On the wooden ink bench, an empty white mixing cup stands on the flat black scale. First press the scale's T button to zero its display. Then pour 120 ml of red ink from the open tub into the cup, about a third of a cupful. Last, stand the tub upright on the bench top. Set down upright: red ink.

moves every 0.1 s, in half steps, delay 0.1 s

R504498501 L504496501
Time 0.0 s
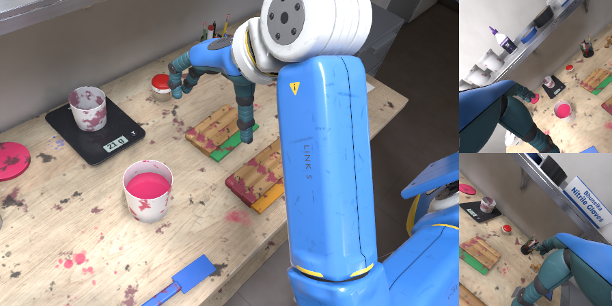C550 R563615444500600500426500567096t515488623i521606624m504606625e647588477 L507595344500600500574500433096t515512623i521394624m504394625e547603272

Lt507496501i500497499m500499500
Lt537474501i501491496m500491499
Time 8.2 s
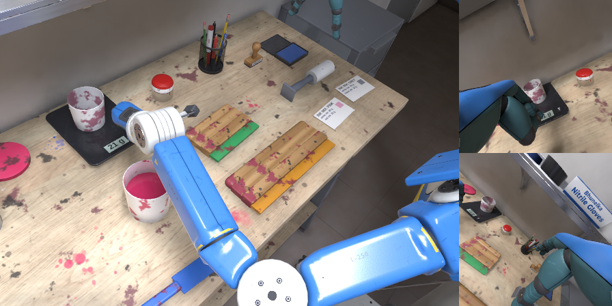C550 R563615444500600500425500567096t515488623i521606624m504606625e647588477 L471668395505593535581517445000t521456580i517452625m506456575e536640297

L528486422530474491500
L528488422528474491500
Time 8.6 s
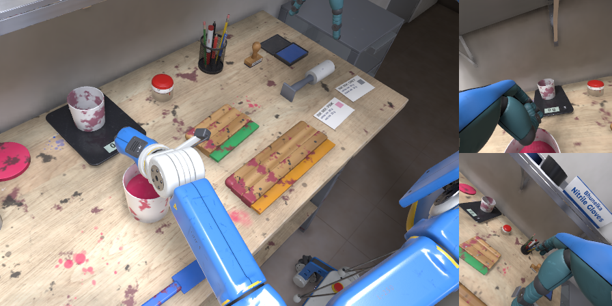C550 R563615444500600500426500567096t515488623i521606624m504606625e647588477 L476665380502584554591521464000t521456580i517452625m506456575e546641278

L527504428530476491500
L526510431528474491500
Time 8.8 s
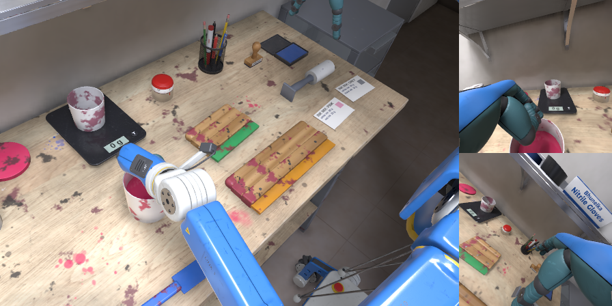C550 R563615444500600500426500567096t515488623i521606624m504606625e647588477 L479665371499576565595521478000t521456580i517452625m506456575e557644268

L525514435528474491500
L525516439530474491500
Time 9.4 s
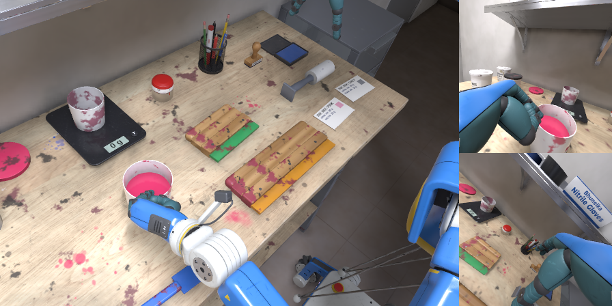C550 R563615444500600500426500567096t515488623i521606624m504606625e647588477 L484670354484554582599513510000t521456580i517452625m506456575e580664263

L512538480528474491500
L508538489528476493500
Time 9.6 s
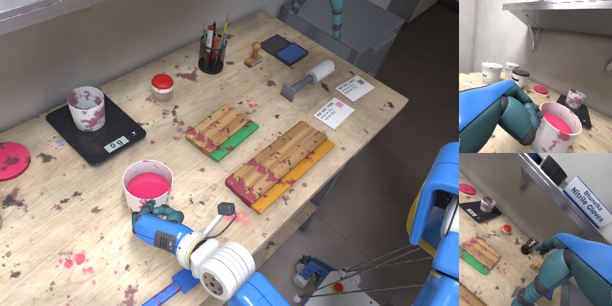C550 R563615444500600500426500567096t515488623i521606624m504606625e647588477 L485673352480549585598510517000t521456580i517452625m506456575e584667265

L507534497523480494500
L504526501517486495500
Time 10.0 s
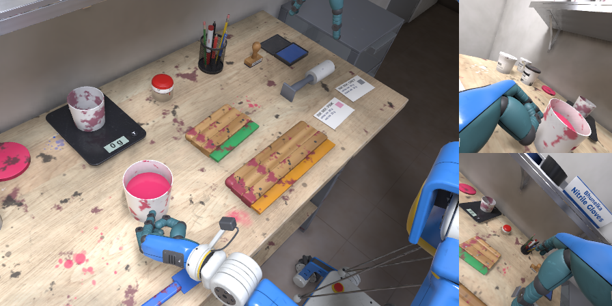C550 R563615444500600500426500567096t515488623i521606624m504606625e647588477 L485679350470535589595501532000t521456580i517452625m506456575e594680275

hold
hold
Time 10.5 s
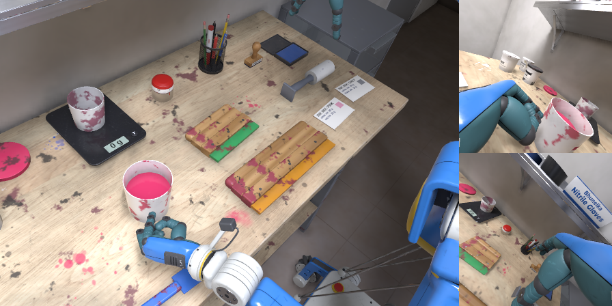C550 R563615444500600500426500567096t515488623i521606624m504606625e646588477 L485680351468535588594500534000t521456582i517449625m506456575e595681277

Lt496557535i500432486m498436538
Lt496572508i502444479m499422520
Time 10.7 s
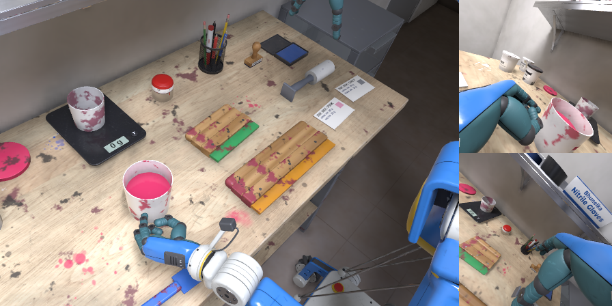C550 R563615444500600500425500567096t515488623i521606624m504606625e646588477 L485680351468535588594500534007t519461601i515426628m505451589e595681277

Li503469483m500442502
Lt497529486i503489492
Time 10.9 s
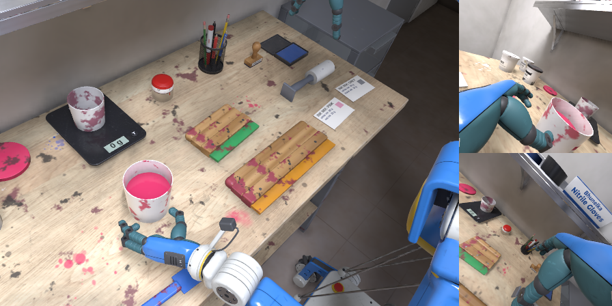C550 R563615444500600500425500567096t515488623i521606624m504606625e646588477 L485680351468535588594500534096t516518619i517377613m504388615e595681277

Lt500510492i504496497m500489495
Lt501504496
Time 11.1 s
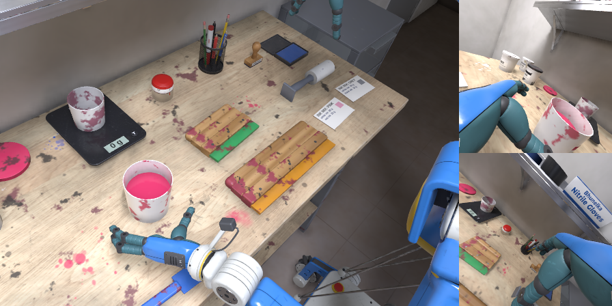C550 R563615444500600500425500567096t515488623i521606624m504606625e646588477 L485680351468535588594500534096t514533610i519372608m504375611e595681277

Lt501502497
L501500508t500494505i500507505m500504504
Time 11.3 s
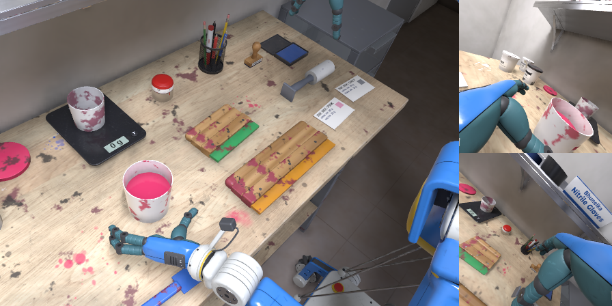C550 R563615444500600500425500567096t515488623i521606624m504606625e646588477 L485680351468535588594500534096t515535608i521371608m504371609e595681277

L496506524502500500500t500495505i500507505m500509508
L488514545t500496504i500506505m500504504
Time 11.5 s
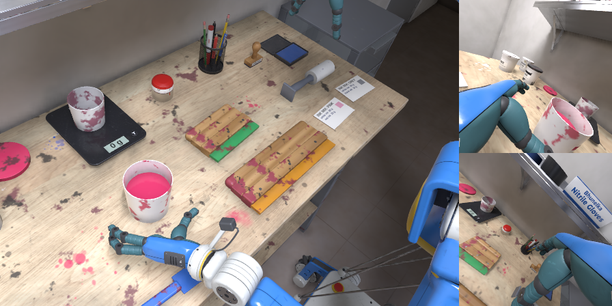C550 R563615444500600500426500567096t515488623i521606624m504606625e646588477 L485680351468535588594500534096t515535608i521372609m504371609e595682277

L481522562t500497502i500504504m500505504
L480522570i500504503e471524562
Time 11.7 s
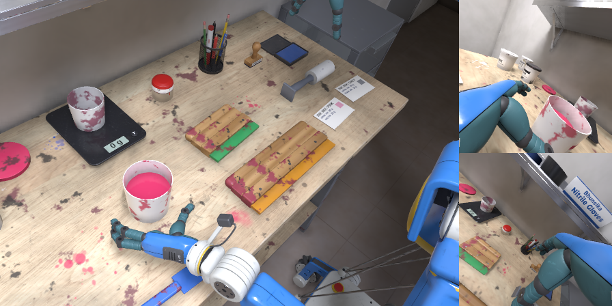C550 R563615444500600500426500567096t515488623i521606624m504606625e646588477 L483683357468534589594500534096t515531612i521377613m504377614e592685284

L481522564t500497501i500503502
L485516550t500497502
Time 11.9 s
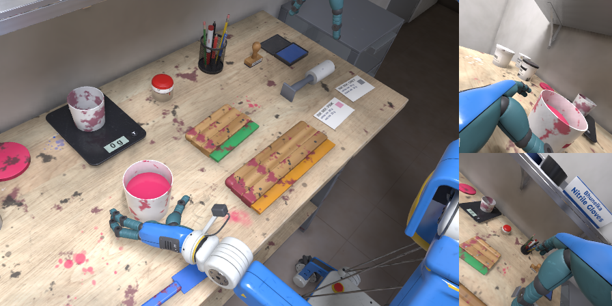C550 R563615444500600500426500567096t515488623i521606624m504606625e646588477 L481685364468534589594500534096t515529613i521380615m504379616e590687290

L490510535t500498501i500503501m500501500
L496504522t500488507i500511505m500506502
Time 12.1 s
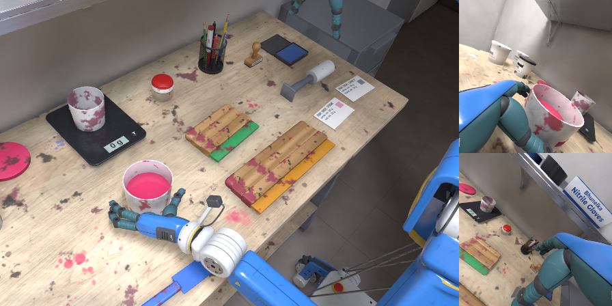C550 R563616444500600500426500567096t515488623i521606624m504606625e646588477 L479687367468534589594500534096t515528613i521380615m504379616e589688292

Lt500499501i501500500m501500500
Li501500500m500501500
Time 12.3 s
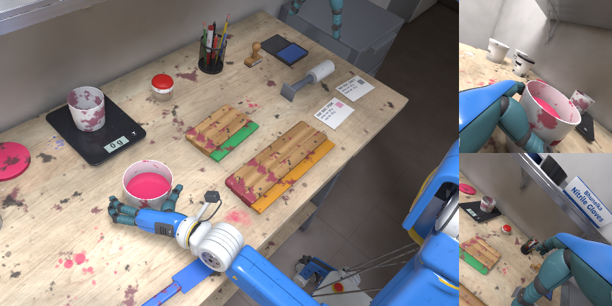C550 R563615444500600500426500567096t515488623i521606624m504606625e646588477 L479688370468534589594500534096t515523617i521386618m504382617e588689295

Lt500502499i500499500m500500501
Lt500503499i500497499m500498500
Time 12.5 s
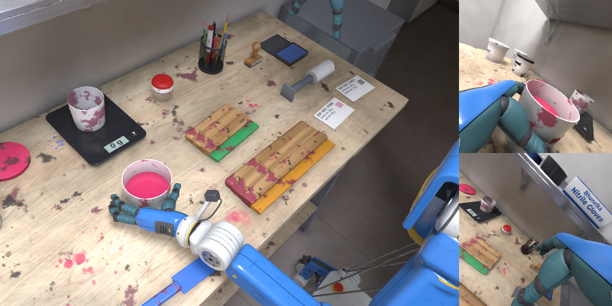C550 R563615444500600500426500567096t515488623i521606624m504606625e646588477 L479688370468534589594500534096t515524616i522384617m504382617e588689295

Lt500499501i500502502m500503503
Lt500495502i500503502m500504503
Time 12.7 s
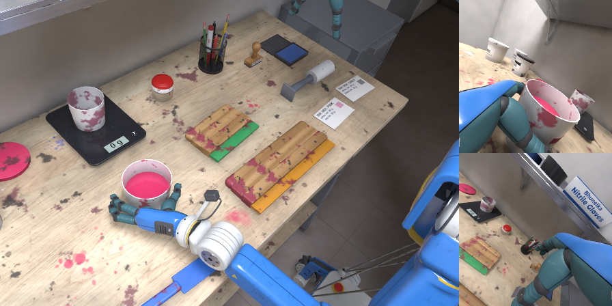C550 R563615444500600500426500567096t515488623i521606624m504606625e646588477 L479688370468534588594500534096t515525616i521384617m504381618e588689295

Li500505503m500505503
Lt500495503i500504503m500505503
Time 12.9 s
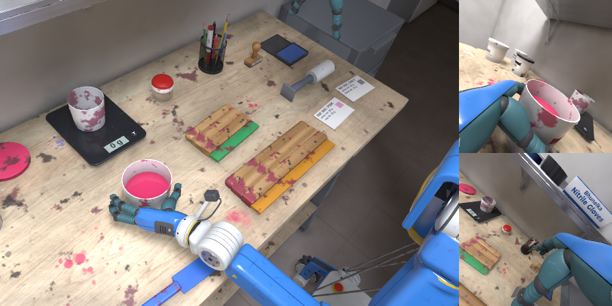C550 R563615444500600500426500567096t515488623i521606624m504606625e646588477 L479688370468534588594500534096t515524617i521385618m504384619e588689295

Li500503503m500505503
Li500504503m500504503
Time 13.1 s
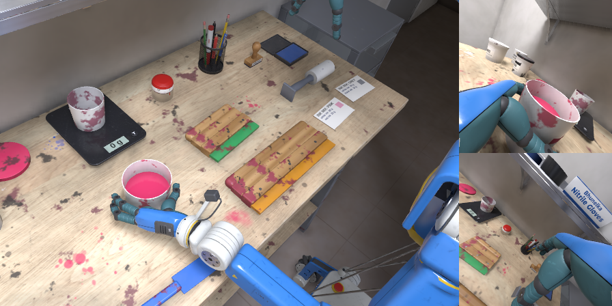C550 R563615444500600500425500567096t515488623i521606624m504606625e646588477 L479688370468534588594500534096t515520619i521388621m504387621e588689295

Lt500499501i500508504m500505503
Lt500494503i500509503m500505502
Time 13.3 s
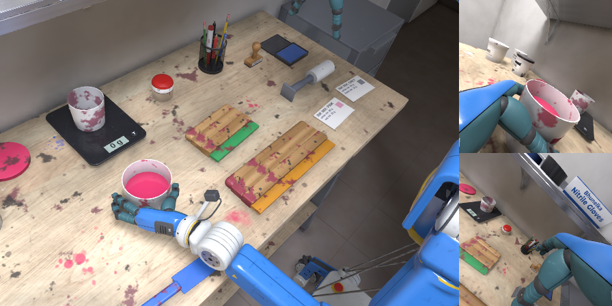C550 R563615444500600500425500567096t515488623i521606624m504606625e646588477 L479688370468534588594500534096t515519620i521389622m504389623e588689295

Li500503501m500505501
Lt501499500m500505501
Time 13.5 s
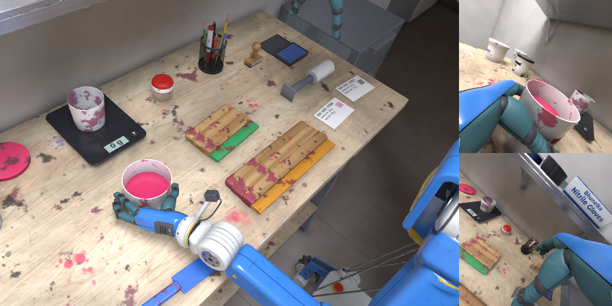C550 R563615444500600500425500567096t515488623i521606624m504606625e646588477 L479688370468534588594500534096t514518620i521394624m504392625e588689295

Li500498499m500505500
Lm500506500
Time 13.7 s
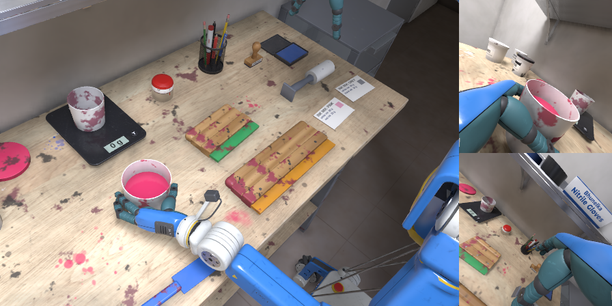C550 R563615444500600500425500567096t515488623i521606624m504606625e646588477 L479688370468534589594500534096t514517621i521393624m504395625e588689295

Lm500505500
Li500499500m500506501
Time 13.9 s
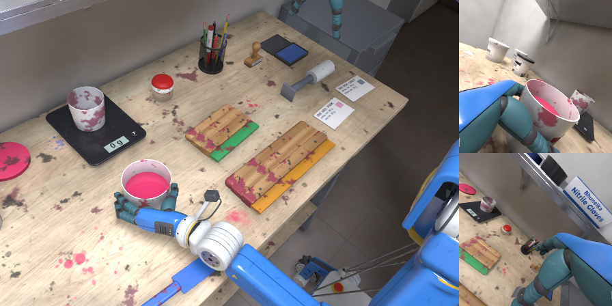C550 R563615444500600500426500567096t515488623i521606624m504606625e646588477 L479688370468534589594500534096t515517620i521393623m504400625e588689295

Lm500506501
Lt500496501i500502500m500502500
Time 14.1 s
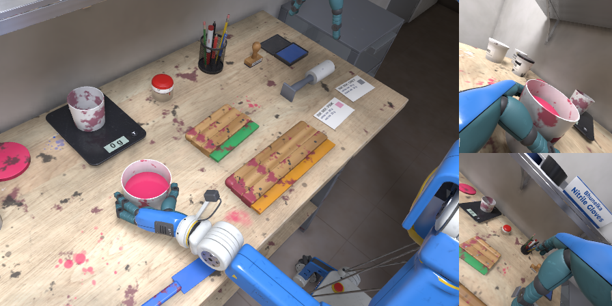C550 R563615444500600500426500567096t515488623i521606624m504606625e646588477 L479688370468534588594500534096t515517620i521392623m504402625e588689295

Lt500486504i499509503m500504500
Lt500476505i499515504m500507500
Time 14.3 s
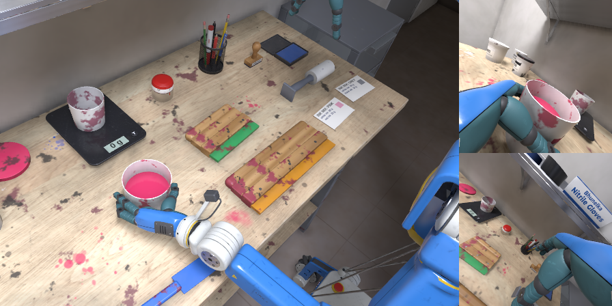C550 R563615444500600500425500567096t515488623i521606624m504606625e646588477 L479688370468534588594500534096t515517621i521393623m504403626e588689295

Lt500476504i499515503m500510500
Lt500477503i500515503m500513499
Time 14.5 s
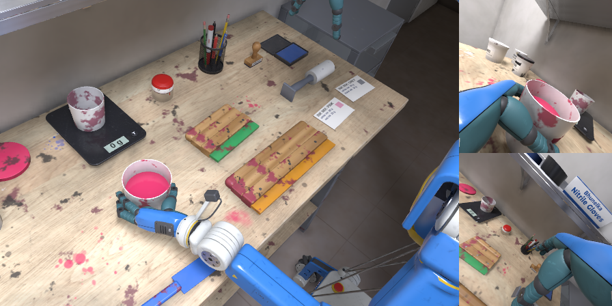C550 R563615444500600500425500567096t515488623i521606624m504606625e646588477 L479688370468534588594500534096t515511622i521397625m504403626e588689295

Lt501478504i500514503m500514499
hold
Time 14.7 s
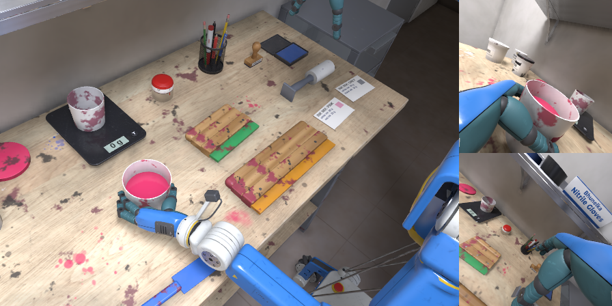C550 R563615444500600500426500567096t515488623i521606624m504606625e646588477 L479688370468534589594500534092t515510623i521401626m504405625e588689295

Li500511503
hold
Lt501476504m500511500
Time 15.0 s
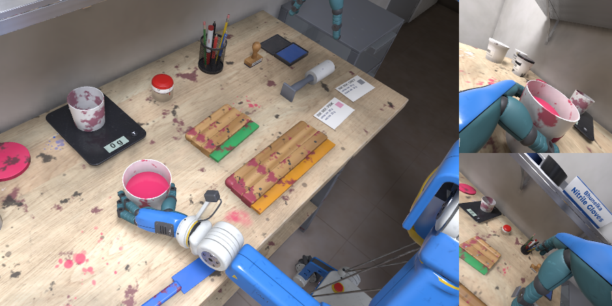C550 R563615444500600500426500567096t515488623i521606624m504606625e646588477 L479688370468534589594500534093t515511623i521400626m504405625e588689295

hold
L502498502
hold
